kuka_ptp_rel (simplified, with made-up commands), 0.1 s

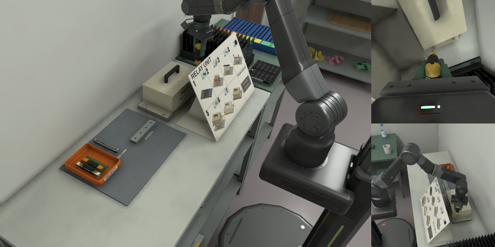R joints 19 51 61 0 69 -89, 627 -259 194, 0 0 -100, 94 -34 0, 31. Torso joints 527. Base. Camera 74 901 934, 34 -66 -68, -87 -50 5

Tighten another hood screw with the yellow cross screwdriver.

PTP_REL {A1 -0.04, A2 0.09, A3 -0.17, A4 0.03, A5 0.05, A6 11.26}
GRIP(21.7)
